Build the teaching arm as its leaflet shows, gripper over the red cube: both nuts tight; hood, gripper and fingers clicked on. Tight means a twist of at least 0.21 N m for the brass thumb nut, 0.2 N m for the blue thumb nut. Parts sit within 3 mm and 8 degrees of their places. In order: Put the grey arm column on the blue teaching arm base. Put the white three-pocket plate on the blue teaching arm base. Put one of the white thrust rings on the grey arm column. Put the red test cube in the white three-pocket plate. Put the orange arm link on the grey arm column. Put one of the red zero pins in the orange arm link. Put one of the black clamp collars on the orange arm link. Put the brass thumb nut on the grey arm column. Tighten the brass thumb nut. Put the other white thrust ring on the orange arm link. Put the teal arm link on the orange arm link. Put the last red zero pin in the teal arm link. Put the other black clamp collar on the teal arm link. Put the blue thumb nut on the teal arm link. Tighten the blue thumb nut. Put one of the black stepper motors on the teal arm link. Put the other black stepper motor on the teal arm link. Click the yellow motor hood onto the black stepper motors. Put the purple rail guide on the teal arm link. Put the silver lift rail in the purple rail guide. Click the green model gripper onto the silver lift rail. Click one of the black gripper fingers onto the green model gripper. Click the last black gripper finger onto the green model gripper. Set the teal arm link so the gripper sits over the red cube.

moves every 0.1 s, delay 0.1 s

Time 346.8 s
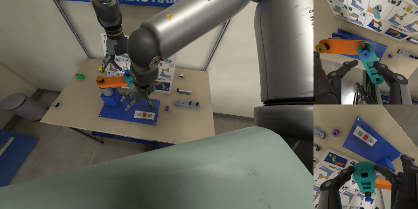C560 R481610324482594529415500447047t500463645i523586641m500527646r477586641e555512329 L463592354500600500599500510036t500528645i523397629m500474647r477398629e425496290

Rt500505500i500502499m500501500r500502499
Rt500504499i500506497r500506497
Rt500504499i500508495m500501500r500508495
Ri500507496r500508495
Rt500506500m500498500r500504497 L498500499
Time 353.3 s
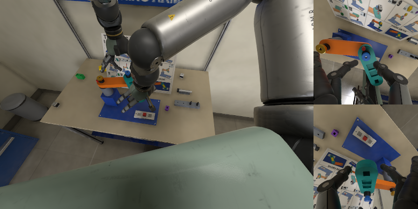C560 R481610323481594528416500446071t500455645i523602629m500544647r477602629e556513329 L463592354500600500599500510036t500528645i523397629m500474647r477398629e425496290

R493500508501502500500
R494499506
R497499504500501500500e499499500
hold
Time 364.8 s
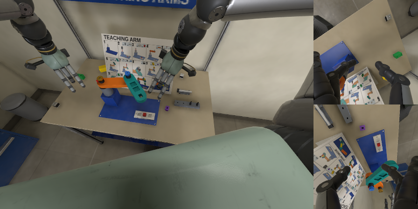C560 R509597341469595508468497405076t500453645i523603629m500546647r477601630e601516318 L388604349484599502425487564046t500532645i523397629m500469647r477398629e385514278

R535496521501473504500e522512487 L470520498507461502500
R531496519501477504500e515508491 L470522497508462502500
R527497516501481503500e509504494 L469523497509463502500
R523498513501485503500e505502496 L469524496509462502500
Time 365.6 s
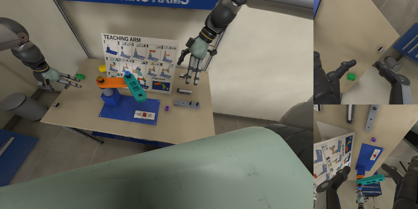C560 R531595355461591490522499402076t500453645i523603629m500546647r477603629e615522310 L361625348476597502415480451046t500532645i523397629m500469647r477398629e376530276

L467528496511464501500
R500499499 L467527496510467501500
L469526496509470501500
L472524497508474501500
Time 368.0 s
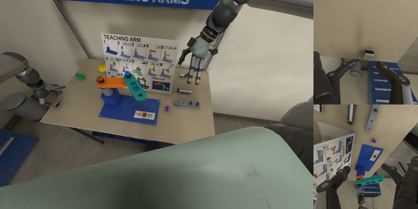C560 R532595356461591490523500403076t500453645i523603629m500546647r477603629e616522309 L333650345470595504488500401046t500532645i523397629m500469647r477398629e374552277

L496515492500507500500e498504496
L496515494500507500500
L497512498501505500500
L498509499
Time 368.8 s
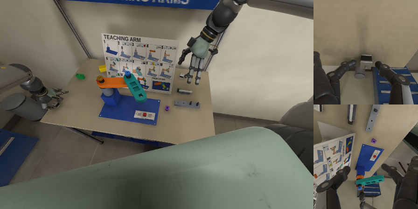C560 R532595356461591490523500403076t500453645i523603629m500546647r477603629e616522309 L331659343470595507478500403046t500532645i523397629m500469647r477398629e373556275

Lt500499500m500502500
Lt500495500m500505500
hold
Lm500505500
Lt500495500m500505500
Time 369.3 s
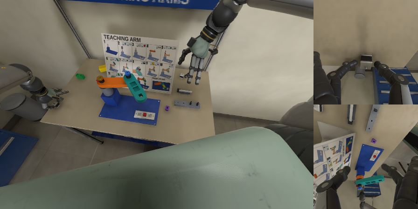C560 R532595356461591490523500403076t500453645i523603629m500546647r477603629e616522309 L331659343470595507478500403038t500529645i523397629m500473647r477398629e373556275

Lm500505500
Lt500496500m500505500
Lt500496500m500505500
Lt500496500m500505500
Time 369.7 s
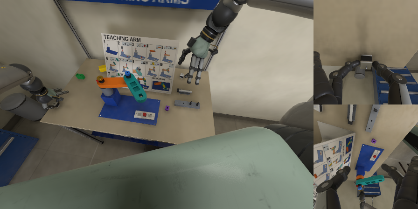C560 R532595356461591490523500403076t500453645i523603629m500546647r477603629e616522309 L331659343470595507478500403029t500525645i523397629m500479647r477398629e373556275

Lt500496500m500505500
Lt500498499m500505498
Lt500492498i500504504m500514495r500503503
L500499499t500486495i500506505m500522490r500505504
Lt500484494i500506505m500524489r500506505
L501498499t500483494i500506505r500506505
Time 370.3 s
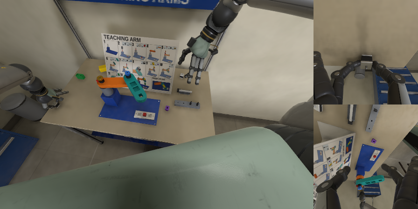C560 R532595356461591490523500403076t500453645i523603629m500546647r477603629e616522309 L331659343470595507478500403023t500523645i523400631m500482646r477400631e373556275

L501495499t500484494i500506505m500523490r500506505
L501491499i500507505r500507505
L501487498i500506504r500507504
L500484498r500507504
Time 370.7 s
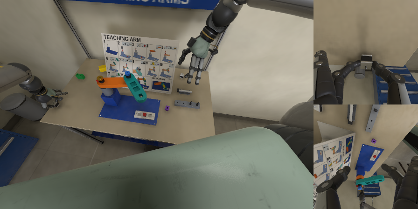C560 R532595356461591490523499403076t500453645i523603629m500546647r477603629e616522309 L331658343470595507478500403022t500522644i523407637m500482646r477407637e373555274

L500485499i500505503r500507504
L501488499i500506503r500507504
Lr500507504
L501497499i500505502r500507503
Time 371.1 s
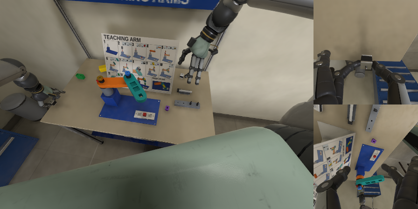C560 R532594356461591490523500403076t500453645i523603629m500546647r477603629e616522309 L331652343470595507477501403022t500522644i523413641m500482646r477415642e371552273

Li500505502
Li500505502
L501498499
L505494498
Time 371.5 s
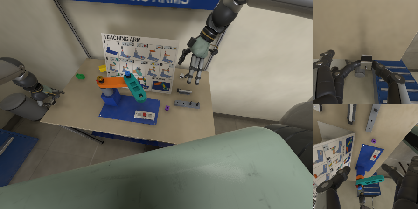C560 R532595356461591490523500403076t500453645i523603629m500546647r477603629e616522309 L331652343470595507477500403022t500522644i523421644m500482646r477422645e371552273

L510490496500501500500
L517484494500502500500
L523478492499503500500
L530471491499504500500
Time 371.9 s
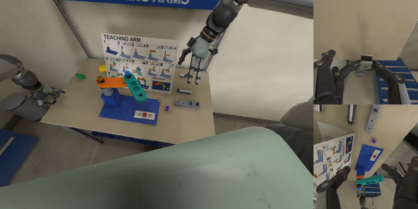C560 R532595356461591490523499403076t500453645i523603629m500546647r477603629e616522309 L336647342470595508475500403022t500522644i523422644m500482646r477423645e369549270

L536466489500506499500e493478486
L540463488500507499500e494479486
L541462488499507499500e496483488
L542462488499507499500e498484491
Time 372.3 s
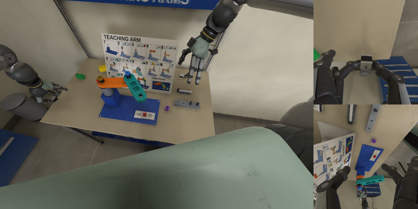C560 R532595356461591490523499403076t500453645i523603629m500546647r477603629e616522310 L352632337471595510466500406022t500522644i523422644m500482646r477423645e365540262

L541462488499508499500e501479494
L541462488499509499500e504472495
L541461488499509499500e507466496
L542460488499509499500e510464498
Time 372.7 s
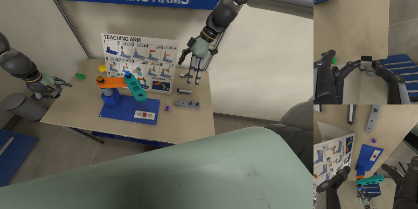C560 R532595356461591490523499403076t500453645i523603629m500546647r477603629e616522310 L369615333473595514454500411022t500522644i523422644m500482646r477423645e365531257

L543462488499509499500e514462500
L545465489499509500500e516465502
L547469492499509500500e519466505
L551476496499510499500e522470511
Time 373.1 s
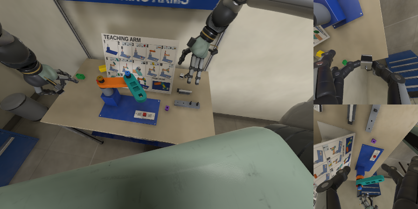C560 R532595356461591490523499403076t500453645i523603629m500546647r477603629e616522310 L388600328475595517442499418022t500522644i523422644m500482646r477423645e369515255

L554482500500510499500e524474517
L556487503500509500500e530473521
L556492505500509500500e533476524
L557496507500509500500e533484527
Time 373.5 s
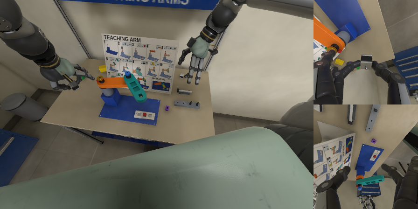C560 R532595356461591490523499403076t500453645i523603629m500546647r477603629e616522310 L412593329477595520431499427022t500522644i523422644m500482646r477423645e380502261

L556499508500509499500e533491529
L555502509500509499500e534494530
L555504510500509500500e537496530
L554505510500508500500e539499529
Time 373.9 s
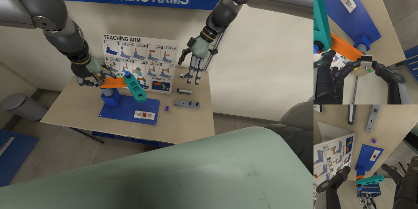C560 R532595356461591490523500403076t500453645i523603629m500546647r477603629e615523310 L436593334480595523422499437022t500522644i523422644m500482646r477423645e395497273

L553504510501507500500e539501527
L548503508501506500500e537501523
L542503507501505500500e534502519
L533503506501504500500e528503514
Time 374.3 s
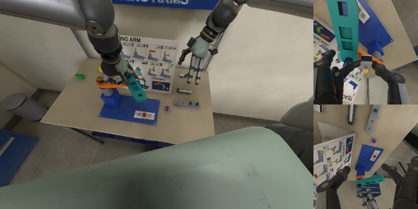C560 R532595356461591490523500403076t500453645i523603629m500546647r477603629e615522309 L458596338482595525416498445022t500522644i523422644m500482646r477423645e412496285

L527502504e523503511
L519501502500502499500e517503508
L512500501500502499500
L506500500
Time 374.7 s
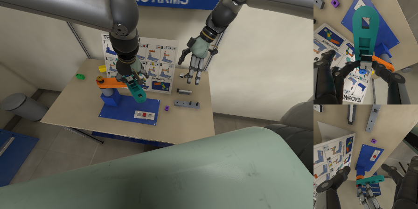C560 R532595356461591490523500403076t500453645i523603629m500546647r477603629e615522309 L469597341483595526414498449022t500522644i523422644m500482646r477423645e422497289

hold
hold
hold
hold
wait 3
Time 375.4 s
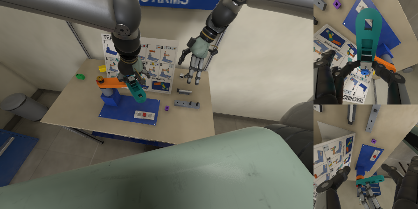C560 R532595356461591490523500403076t500453645i523603629m500546647r477603629e615522310 L471597341483595526414499449022t500522644i523422644m500482646r477423645e423497290

hold
L497499499
hold
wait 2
L499500499500500497500
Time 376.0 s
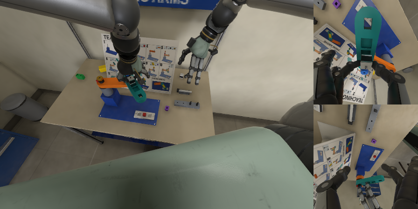C560 R532595356461591490523500403076t500453645i523603629m500546647r477603629e615522310 L470597341483595526414499449022t500522644i523422644m500482646r477423645e423497290

L498501499499499493500
L496501499498498489500
L496502500497498487500
L496502500497499488500
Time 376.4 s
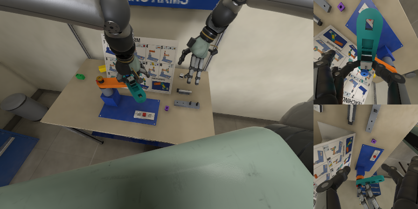C560 R532595356461591490523500403076t500453645i523603629m500546647r477603629e615522310 L470598341492597525415506448022t500522644i523422644m500482646r477423645e415499289

L498501499498499492500
L500502498499499496500
L500503499
L500503499
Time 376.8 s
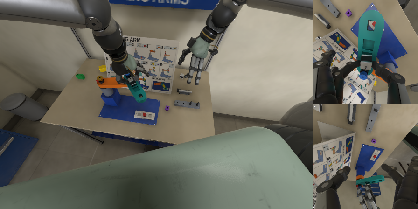C560 R532595356461591490523500403076t500453645i523603629m500546647r477603629e616523309 L470599341504598521417515446022t500522644i523422644m500482646r477423645e408503288

L499502499t500484494i500501501m500522491
L497501499
L495500499
L495500499
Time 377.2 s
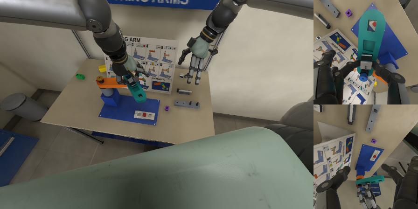C560 R532595356461591490523500403076t500453645i523603629m500546647r477603629e615522309 L469600342504598521417515446022t500522644i523422645m500482646r477423645e407504289

L496500499
L498500499501500504500
L500501498501500508500
L501502498502500510500
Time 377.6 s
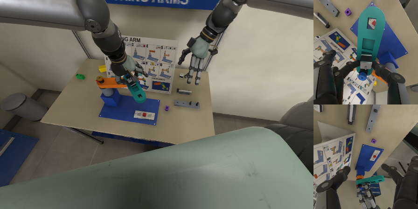C560 R532595356461591490523500403076t500453645i523603629m500546647r477603629e615523310 L469600342503598522417514446022t500521644i523422645m500482646r477423645e407504289

L501502498502500511500e531491506
L501502498502500511500
L501502498502500510500
L500502498502499507500
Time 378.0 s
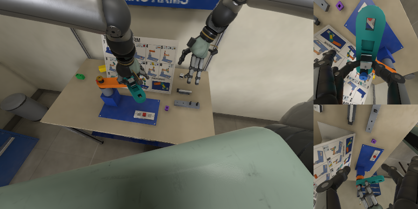C560 R532595356461591490523500403076t500453645i523603629m500546647r477603629e615522310 L469601342488596524415503447022t500521644i523422645m500481646r477423645e419500291

L499502499
L498501499
L498500499500500500500
hold
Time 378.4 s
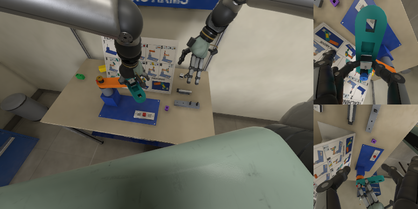C560 R532595356461591490523500403076t500453645i523603629m500546647r477603629e615522310 L470602342482595526416498446022t500521644i523422645m500481646r477423645e424500292

hold
hold
hold
R500502502500501500500t500502500m500498500 L498500499t500490497m500516495
R502507506t500505500m500494500 L499501498t500498499m500504499
